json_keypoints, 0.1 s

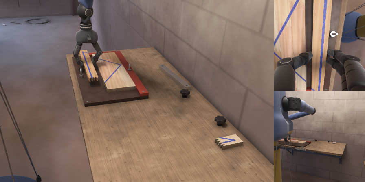R 580 119 892, -2 0 -100, -99 16 2, 39, tips 0 -31 176, 15 30 178, -15 30 178. Base. Camera 202 -1236 1475, 39 79 -48, 90 -43 2
{"arm": {"points": [582.0, 118.2, 1011.5, 609.2, 114.0, 891.0, 551.0, 123.4, 892.0], "thumb": [0.0, -31.0, 175.7], "index": [15.2, 30.3, 177.6], "middle": [-15.2, 30.4, 177.6]}, "base": [0.0, 0.0, 0.000]}

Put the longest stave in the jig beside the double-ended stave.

{"arm": {"points": [582.0, 117.4, 1007.5, 601.8, 114.5, 887.2, 558.3, 121.5, 887.9], "thumb": [0.0, -8.4, 168.0], "index": [15.2, 12.4, 172.6], "middle": [-15.2, 12.5, 172.6]}, "base": [0.1, 0.0, 0.000]}
